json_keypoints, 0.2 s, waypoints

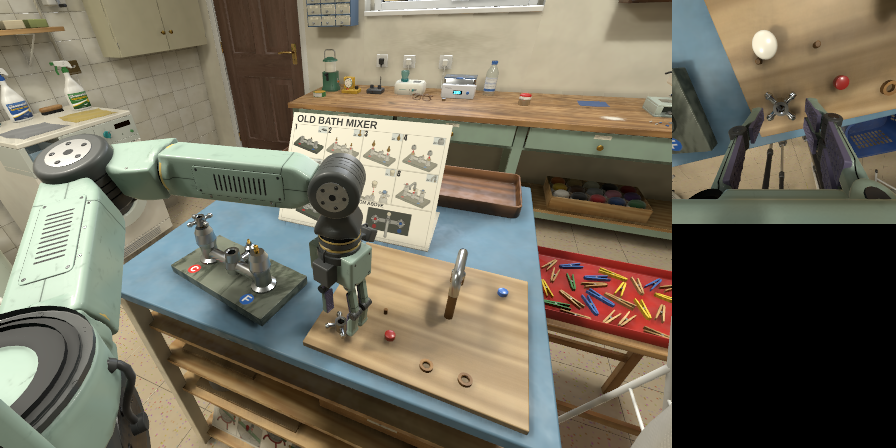R 575 -96 63, 0 0 -100, -29 -96 0, 52. Base. Camera 216 -256 508, 76 35 -56, 40 -92 -4
{"arm": {"points": [574.2, -96.2, 182.5, 585.0, -61.3, 62.6, 564.2, -130.4, 62.4]}, "base": [0.0, 0.0, 0.000]}

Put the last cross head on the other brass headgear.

{"arm": {"points": [576.0, -95.5, 165.8, 584.8, -61.0, 45.6, 566.4, -130.7, 45.9]}, "base": [0.0, 0.1, 0.000]}
